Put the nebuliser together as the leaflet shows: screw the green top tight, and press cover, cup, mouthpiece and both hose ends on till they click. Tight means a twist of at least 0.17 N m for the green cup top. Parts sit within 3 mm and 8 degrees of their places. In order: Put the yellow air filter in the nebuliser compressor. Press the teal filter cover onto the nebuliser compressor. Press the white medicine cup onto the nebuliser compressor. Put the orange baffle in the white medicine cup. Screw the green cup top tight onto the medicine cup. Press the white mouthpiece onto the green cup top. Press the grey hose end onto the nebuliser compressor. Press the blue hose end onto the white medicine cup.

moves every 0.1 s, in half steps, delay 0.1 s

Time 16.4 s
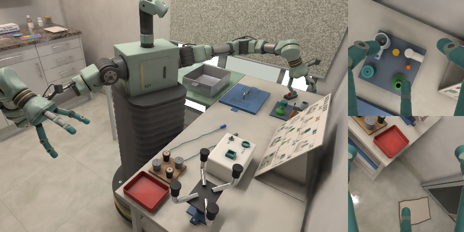C535 R426616380576562479477495403142t500418647i571541647m429541647e356633430 L678631509556582489524471407082t500555647i540477647m460477647e604598571

Lt500492500i490506500m510506500
Lt500491500i489506500m511506500
Lt500489500i489506500m511506500
Lt500488500i493504500m507504500
Lt500487500i495503500m505503500
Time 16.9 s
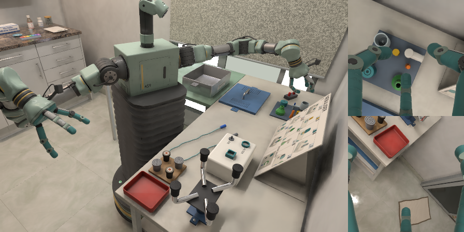C535 R426616380576562479477495403142t500418647i571541647m429541647e356633430 L678631509556582489524471407049t500539647i525485647m475485647e604598571

Lt500487500i496502500m504502500
Lt500498499i496503499m504503499
Lt500496498i492505497m508505497
Lt500498499i499501499m501501499
Lt500494499i497502499m503502499
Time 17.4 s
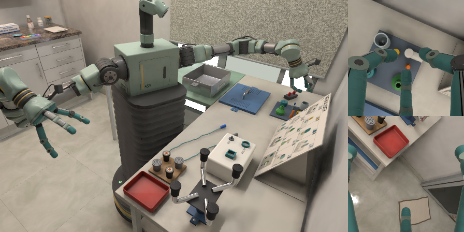C535 R426616380576562479477495403142t500418647i571541647m429541647e356633430 L678631509556582489524471407031t500528646i518490645m482490645e604598571

Lt500492499i494503498m506503498
Lt500492498i491505496m509505496
Lt500501502i505497502m495497502
Lt500504502
Li508495503m492495503
